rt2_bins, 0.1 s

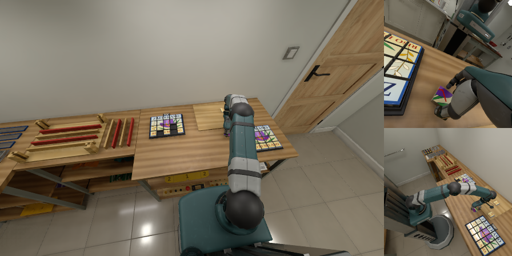R 556 -178 24, -7 -13 -99, -88 47 0, 33, tips 15 13 124, 15 80 125, 7 43 74. Base. Head -8 51. Camera 15 162 796, 62 -9 -78, -14 -99 0

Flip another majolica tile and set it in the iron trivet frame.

0 128 128 127 128 128 128 185 128 128 128 128 128 128 128 128 128 128 128 128 128 128
